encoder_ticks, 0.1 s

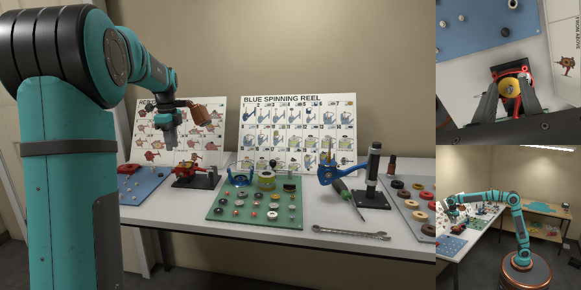R joints -18 15 88 0 77 108, 764 230 132, -1 0 -100, 100 0 -1, 32. Base. Camera -18 -216 430, 89 31 -33, 31 -95 -7
1842,2213,3051,2046,2929,3282,32,0,0,2048

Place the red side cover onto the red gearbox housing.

1798,2239,2997,2048,2954,3035,35,0,0,2048
